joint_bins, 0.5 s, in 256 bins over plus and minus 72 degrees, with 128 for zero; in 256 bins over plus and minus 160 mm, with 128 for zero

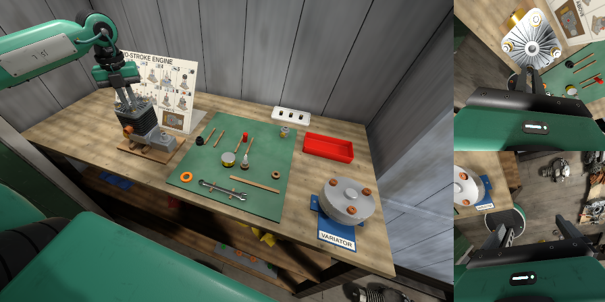R joints 150 83 -128 124 -72 104 -139, 397 -423 254, 0 0 -100, 0 -100 0, 110. L joints 134 79 -123 103 -79 99 65, 492 512 223, 0 -1 -100, 66 -75 0, 12. Torso joints 576. Base. Head 22 46. Camera 128 30 547, 64 26 -73, 37 -93 0

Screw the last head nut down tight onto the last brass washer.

128 128 128 128 128 128 128 255 124 129 132 128 127 129 25 0 128 128 128 128 128 128
